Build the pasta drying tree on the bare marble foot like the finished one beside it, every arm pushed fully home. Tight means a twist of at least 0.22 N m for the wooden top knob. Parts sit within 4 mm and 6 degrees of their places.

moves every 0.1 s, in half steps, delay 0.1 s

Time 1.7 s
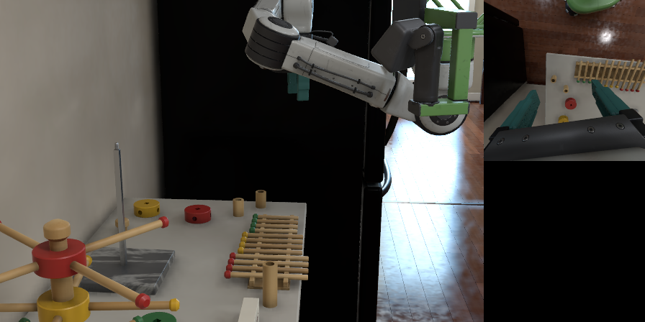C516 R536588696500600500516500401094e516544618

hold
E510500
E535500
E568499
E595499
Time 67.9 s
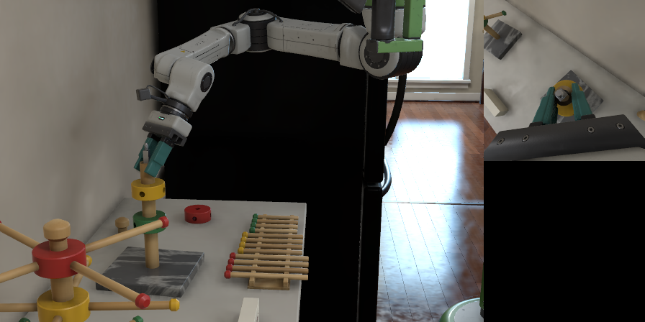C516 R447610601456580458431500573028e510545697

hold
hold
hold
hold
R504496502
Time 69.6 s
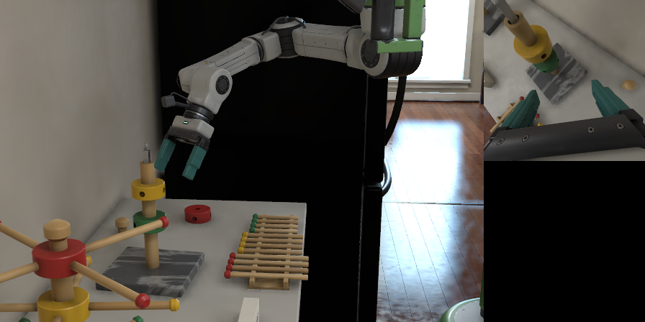C516 R460621633461582458429503571094e532552717

R530556616
R530558616500500502500
R528560616
R526562614500500502500
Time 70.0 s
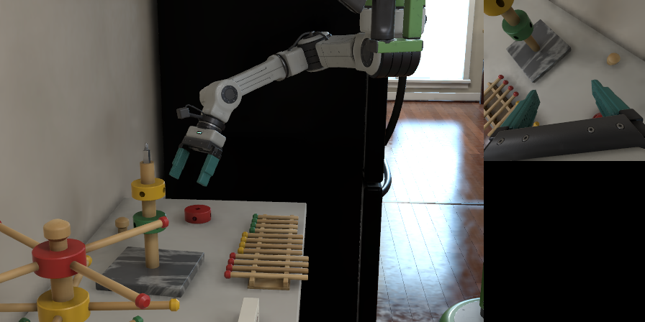C516 R467635660461582457429503570094e557566728

R528560612500502504500
R528558608500504506500
R526552600
R519546582502502504500
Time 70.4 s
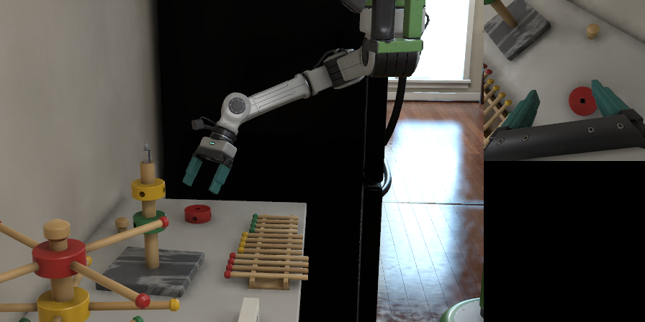C516 R472646681458580457430502572094e571575729

R511542560502502504500
R505536536
R500524518500502500500
R498512508
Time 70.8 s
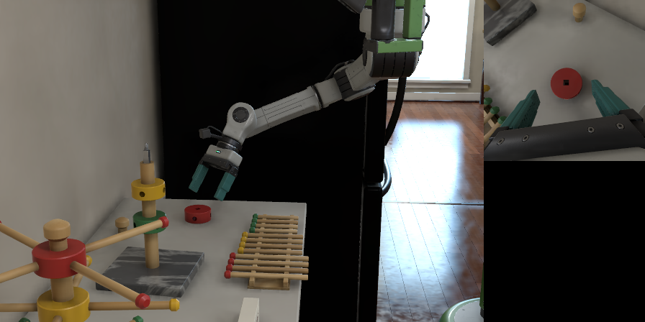C516 R474654692456580458431500572094e578583728

hold
hold
R500500500
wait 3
R498504496
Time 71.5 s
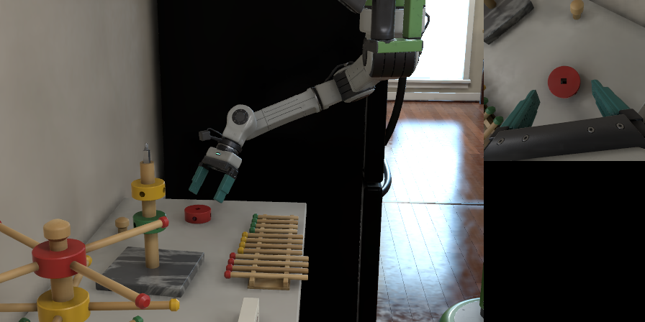C516 R474655693456580459431500573094e578584727

R494512492
R486524486
R480534482
R478538480
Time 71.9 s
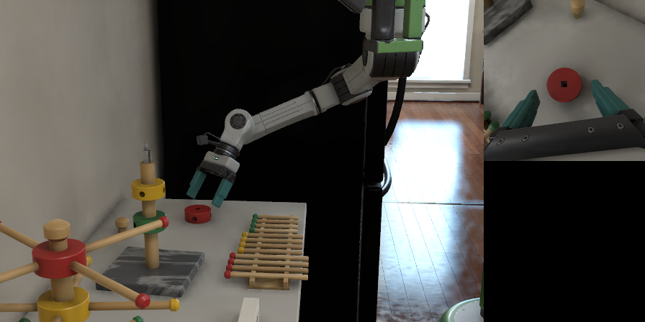C516 R471660690456580458431500573094e574587726

R480536480500500500460
R486526486502500500460
R492516490502500500460
R496506498500500500460
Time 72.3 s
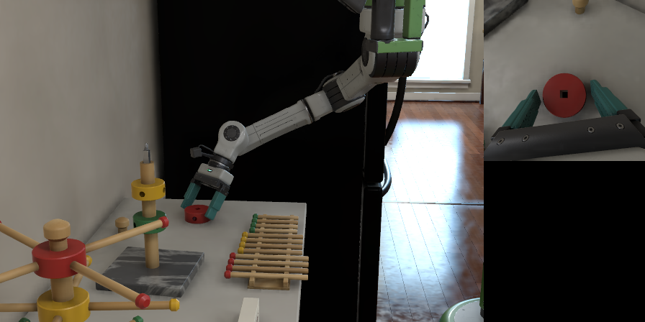C516 R468666687456580459431500573086e571590724

R500502500500500500460
R500498500500500500460
R500498500500500500490
R500498500500500502490
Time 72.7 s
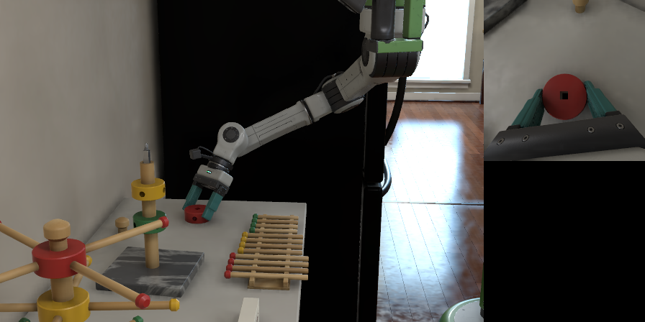C516 R468666687457580459431500573071e570591723

R500498500500500502490
hold
hold
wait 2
R502492500
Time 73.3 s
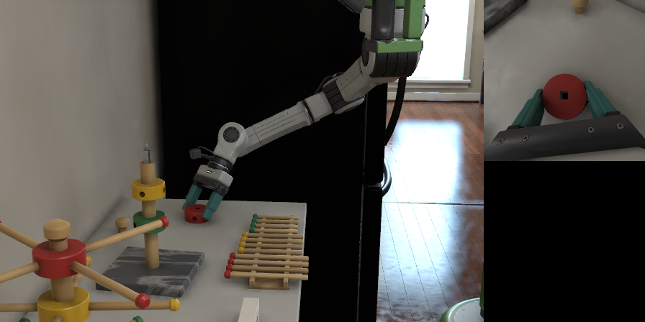C516 R468666687456580459431500573071e570591723

R500480496
R498460486498496498500
R494442472498490498500
R489428448496480498500
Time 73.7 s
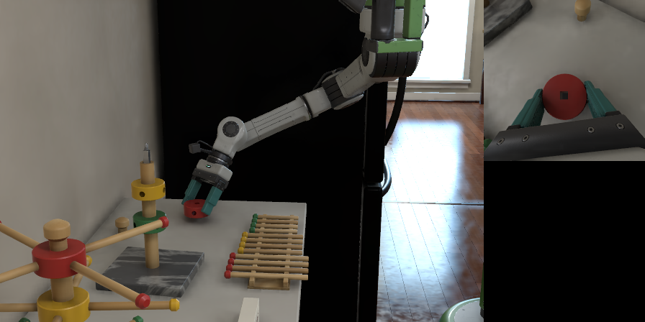C516 R467659684458580457429501570071e569586725

R485418426496474498500
R481410412496470496500
R481404406496468498500
R481402406496470498500
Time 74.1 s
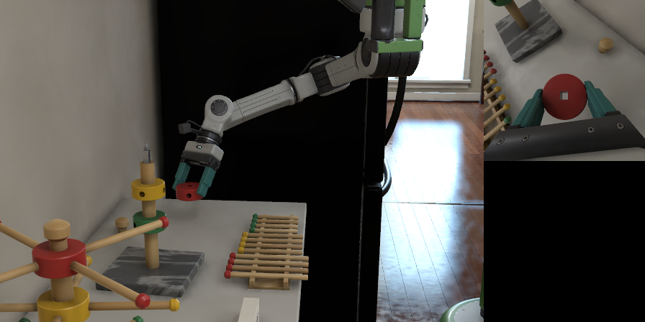C516 R464643669468579448418504556071e561579726

R481400408496472500500
R481402406496472500500
R480406404498474502500
R480408402498474502500
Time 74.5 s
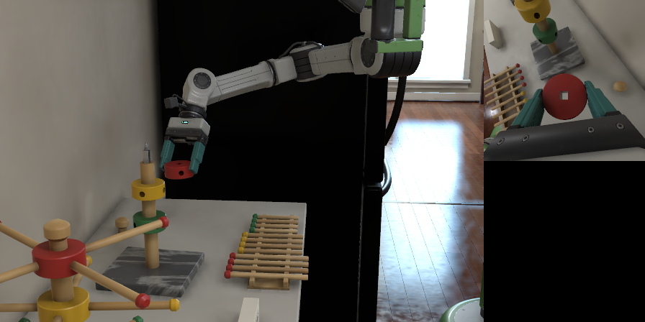C516 R459620647481578441407505536071e542567722

R480406402498474502500
R478406404496476504500
R479406406496478506500
R481414412500480506500
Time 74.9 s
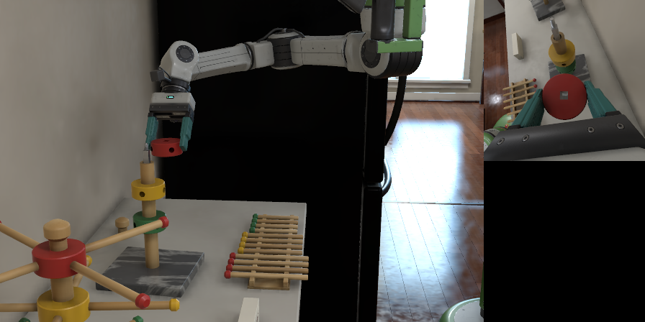C516 R455602628489577437402503520071e530560716

R483424418504482504500
R483444426506486502500
R485464430506490502500
R485486436504494502500
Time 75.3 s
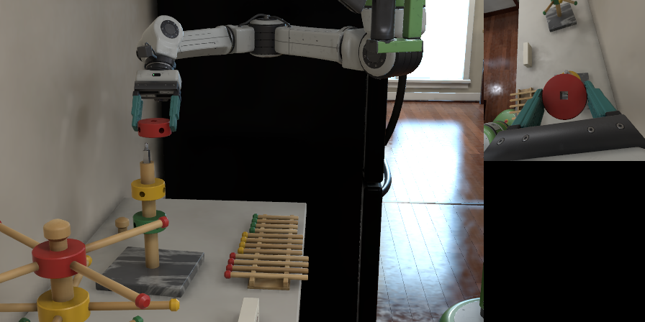C516 R452588611495579438400501508071e516550705

R485502444
R487508462
R492506478
R498502490500500500500
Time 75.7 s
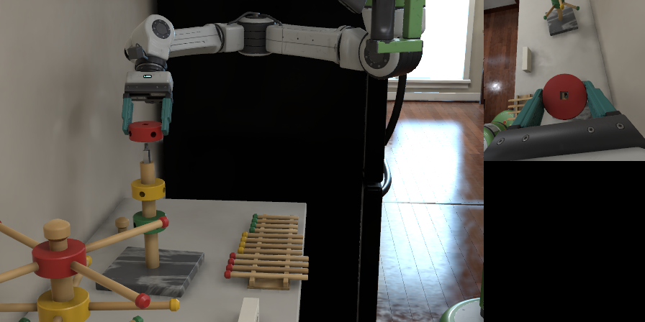C516 R449588601496579439400500506071e509548696

hold
hold
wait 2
R500504500
R500510500
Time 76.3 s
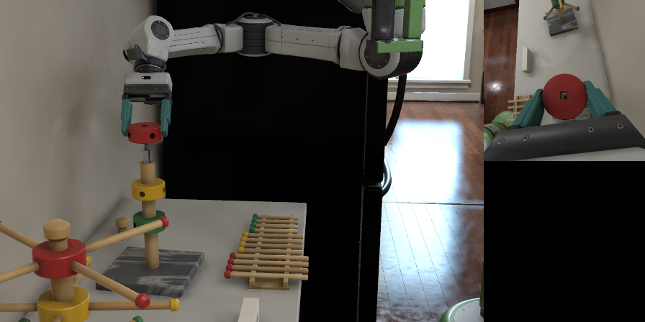C516 R449588600496580439400500506071e508548695

R500516500502500500500
R502520500
R502524500
R502524502
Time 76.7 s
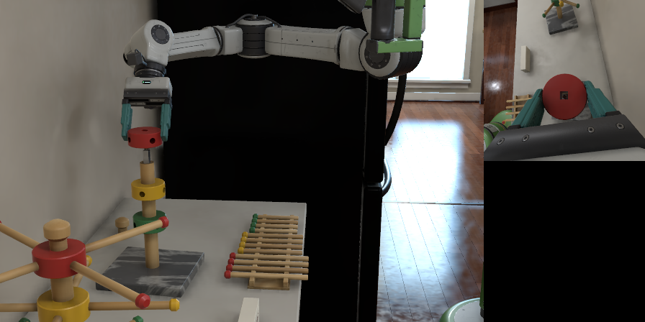C516 R449592600496580440400500506071e508549695

R500524502
R500524500
R500526500
R500524500
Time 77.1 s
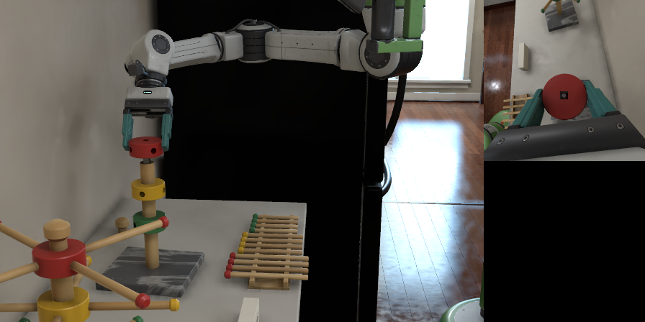C516 R449597600496580440400500506071e508553695

R500516500
R500508500
R500504500
hold
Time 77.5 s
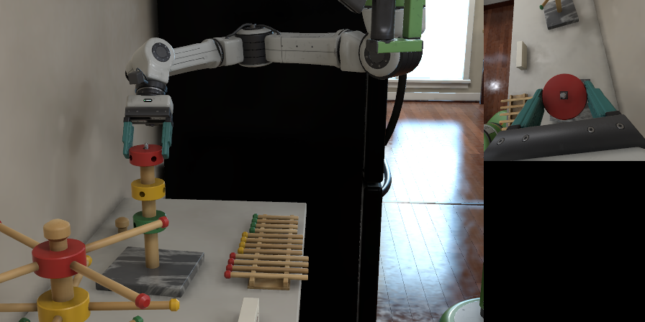C516 R449601600496580440400500506071e508555695

hold
R500502500500500500517
hold
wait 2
R500500500
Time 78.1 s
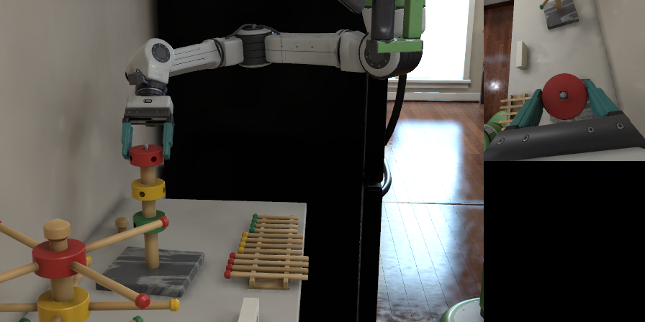C516 R449601600497580440400500506084e508555695

hold
R500498504
R500496512
R502492526
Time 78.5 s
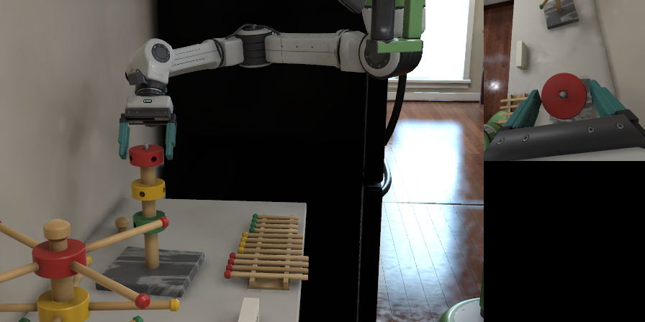C516 R449601601496580440400500506088e509555696

R505488542
R503486550500500500468
R501488552502498502500
R497498548506494502500
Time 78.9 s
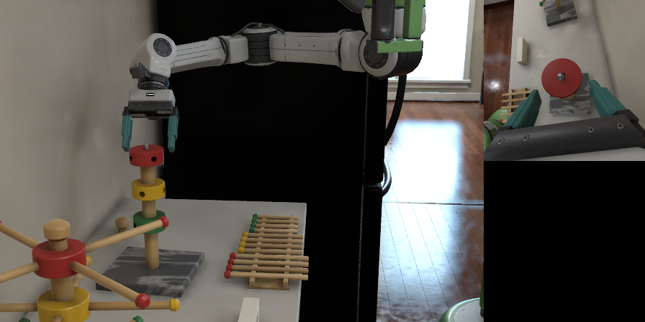C516 R449599611496580440400499506088e513554701

R491516542512490502500
R483538542518484504500
R475558542524478506500
R469572554530470510500
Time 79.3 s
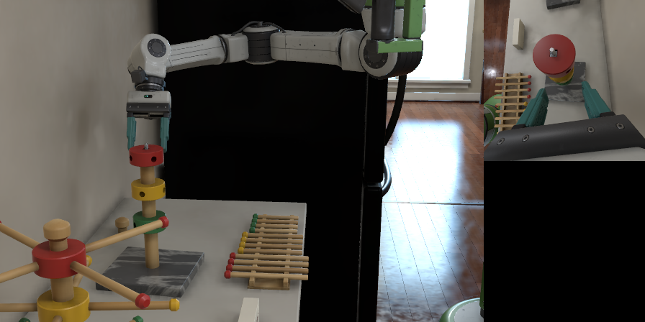C516 R446606621500587450400497494056e512554699

R465576569536464511500
R459578585540458513500
R455582593544454511500
R456588597546450513500
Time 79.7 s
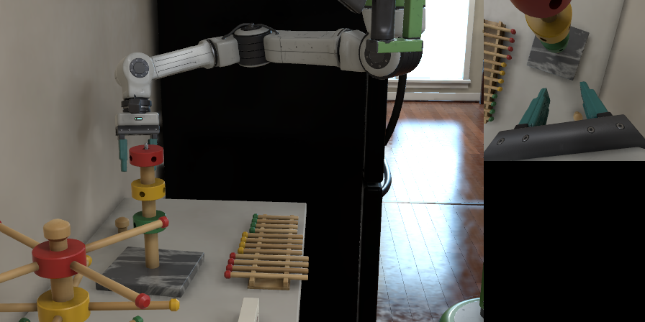C516 R438621635503596473406494468056e508554694

R455588595544446517500
R455586591540444521500
R459578583536446523500
R465570569528456522500
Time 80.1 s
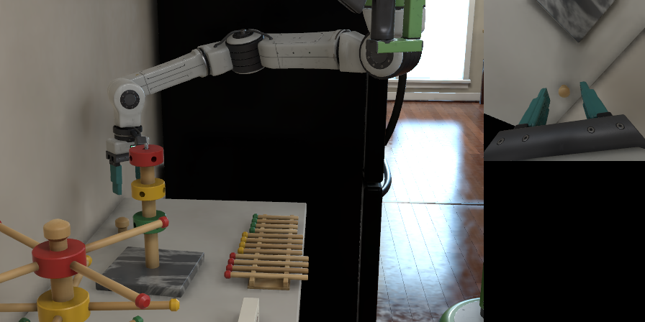C516 R428641657493600506429499429056e503558687

R475564548516472516500
R482550530508486510500
R490530516
R496514506
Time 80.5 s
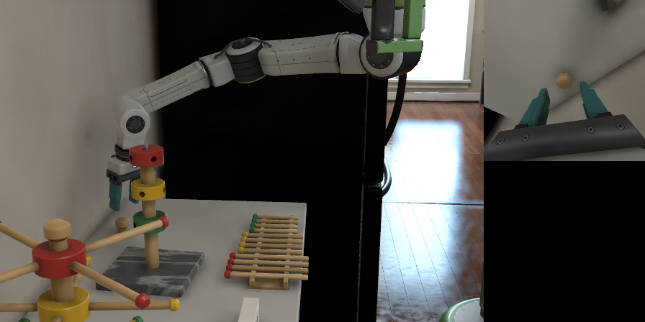C516 R424651664484598513440500420056e504562687

R500506502500500502500
hold
hold
hold
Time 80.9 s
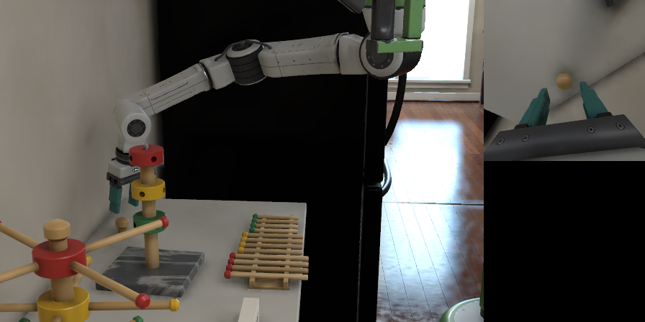C516 R424653665483598513440500420056e504564687

hold
R498504500
R498514502
R496530504
R494544506
R492548506
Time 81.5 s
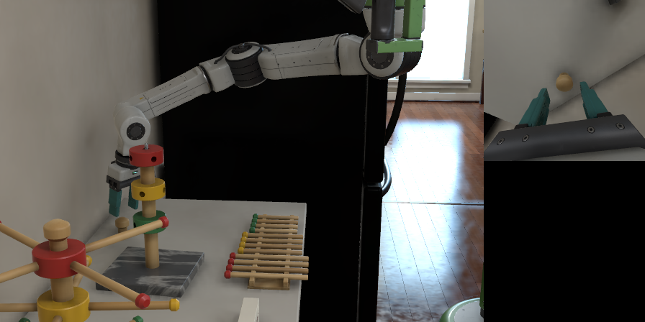C516 R423656665483598513440500420056e504566686

R492544506500500500460
R494532504500500500460
R498518502500500500460
R500506502
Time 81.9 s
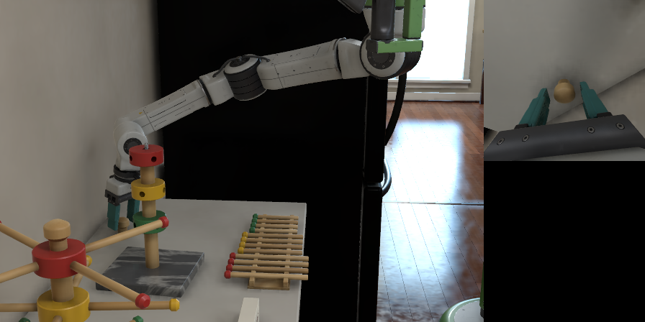C516 R422665666483598513440500420056e503573681

R500502500500500500460
R500500500500500500460
hold
hold
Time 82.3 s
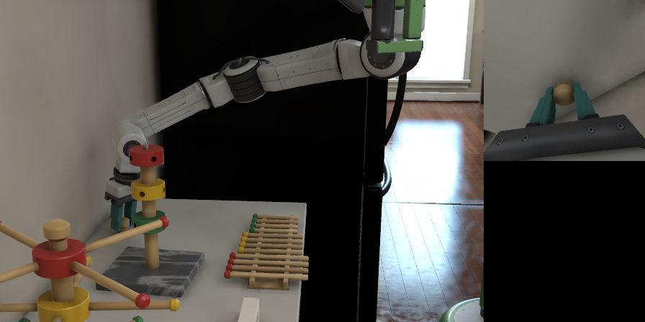C516 R422666666483598513440500420034e503574681

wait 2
R500492498
R502480498500498500500
R506456492500496498500
R512436482498492496500
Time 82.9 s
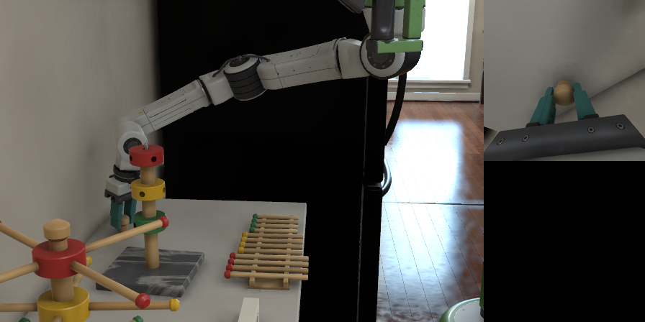C516 R422663666483598513441500419034e503572682

R521414464496486496500
R531402448494480494500
R535396437496472492500
R537396433496466492500
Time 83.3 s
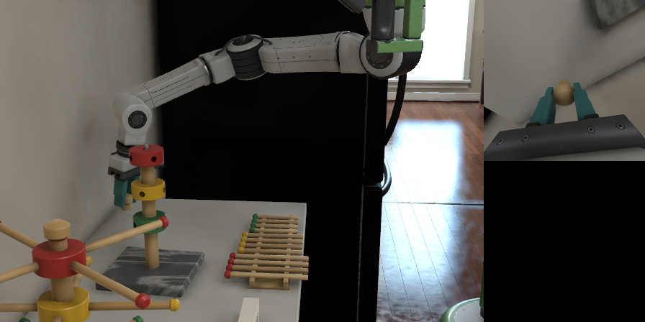C516 R428642656486599507453500412034e504557689

R537392431498460494500
R537390431498456496500
R535390431498450500500
R533392431498444502500
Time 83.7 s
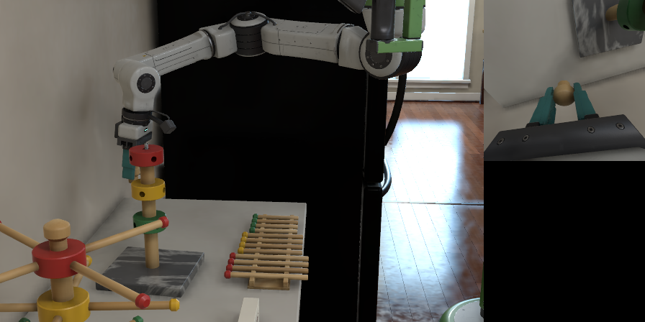C516 R434622643487599502479499402034e505546690

R533392429498440504500
R533396427500438506500
R531406426500440508500
R531420422502444508500
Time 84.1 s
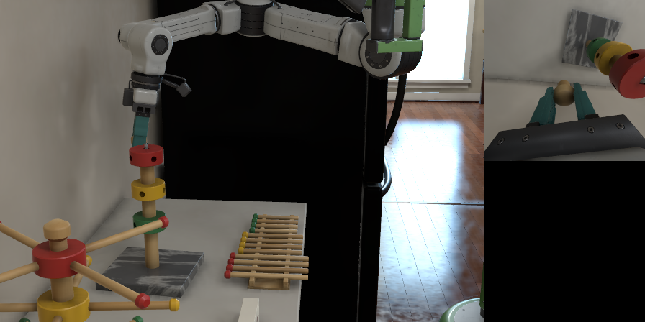C516 R441600628483598495523499403034e507534691

R527442418500450506500e490470470
R523460416498456502500
R517478422498470500500
R513490432500482500500
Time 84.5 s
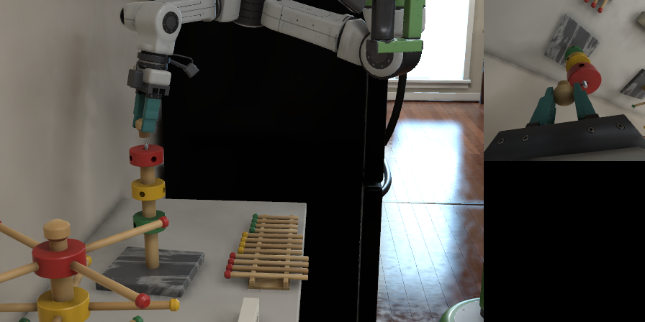C516 R447588609483598489556500417034e504528683

R507498454500492500500
R504500474
R502500490
hold
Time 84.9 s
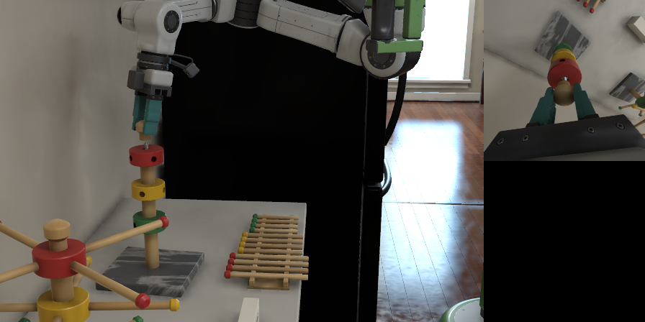C516 R448588602483598488559500419034e502528679

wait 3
R500502500
R502506500
R502510500
R502512500
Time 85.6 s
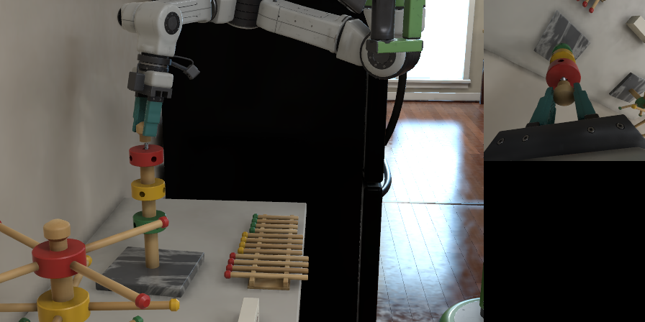C516 R448589602483598488559500419034e502528679

R500512500
R500510500
R500508500
R500506500
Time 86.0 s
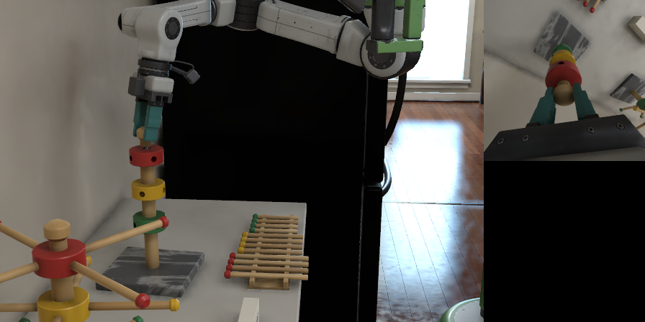C516 R448592602483598488559500419034e502530679

hold
hold
R500502500500528500500
R498502500500558500500
R498502502500586500500
